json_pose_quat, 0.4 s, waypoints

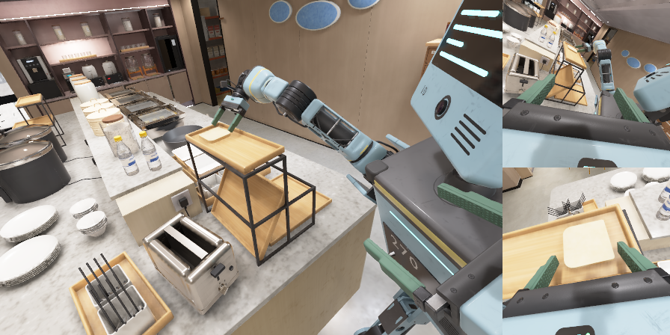R 486 -626 1296, 67 39 -63, 50 -87 -1, 110. L 276 100 1401, 19 -98 -7, -91 -20 35, 110. Camera 485 288 1639, -8 -85 -52, -98 17 -12
{"right": {"position": [0.486, -0.626, 1.296], "rotation": [0.116, -0.873, -0.231, -0.414], "gripper": 0.110}, "left": {"position": [0.276, 0.100, 1.401], "rotation": [0.522, 0.639, -0.357, 0.439], "gripper": 0.110}}

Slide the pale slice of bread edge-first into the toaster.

{"right": {"position": [0.501, -0.617, 1.283], "rotation": [0.115, -0.873, -0.230, -0.415]}}
